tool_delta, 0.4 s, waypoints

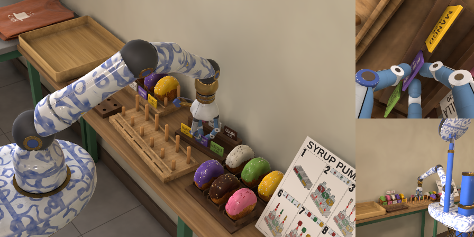R 117 1121 1368, 0 100 1, 69 -1 72, 14, tips 0 -15 146, 13 7 146, -14 8 146. Base. Camera 1170, 2 61 79, 100 -3 0

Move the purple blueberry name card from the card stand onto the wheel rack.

R500500500500500500490t500501500i494496500m506496500 B500500500
